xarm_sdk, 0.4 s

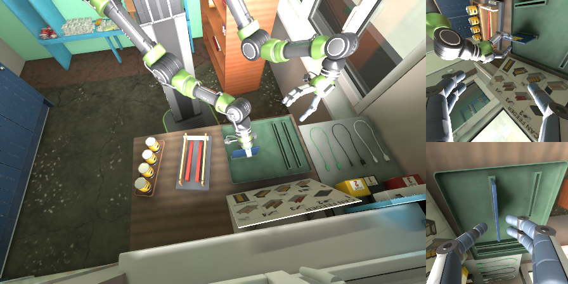R 664 142 934, -3 22 -98, -97 22 8, 32, tips 0 -25 146, 12 24 147, -12 24 147. L 674 312 1139, 19 -80 -56, 34 59 -73, 109, tips 0 64 146, 12 -62 147, -12 -62 147. Base. Camera 956 -114 1734, -42 14 -90, 38 92 -4
right.set_servo_cartesian([663.9, 142.1, 933.9, 175.6, 11.9, -103.4])
right.set_gripper_position(212)
right.move_thumb(0.0, -24.9, 145.6)
right.move_index(11.5, 23.5, 146.8)
right.move_middle(-11.5, 24.0, 147.1)
left.set_servo_cartesian([673.8, 312.0, 1139.4, -127.7, 22.6, 176.8])
left.set_gripper_position(733)
left.move_thumb(0.0, 63.7, 145.9)
left.move_index(11.5, -62.2, 147.2)
left.move_middle(-11.5, -62.1, 147.1)
base.move(0.0, 0.0, 0.0)

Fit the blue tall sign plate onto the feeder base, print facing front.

right.set_servo_cartesian([662.3, 141.4, 898.3, 175.6, 11.9, -103.4])
right.set_gripper_position(94)
right.move_thumb(0.0, -16.2, 145.6)
right.move_index(11.5, 13.8, 146.8)
right.move_middle(-11.5, 13.8, 147.1)
left.set_servo_cartesian([673.5, 311.8, 1139.7, -127.6, 22.6, 176.8])
left.set_gripper_position(736)
left.move_thumb(0.0, 64.0, 145.8)
left.move_index(11.5, -62.5, 147.1)
left.move_middle(-11.5, -62.4, 147.1)
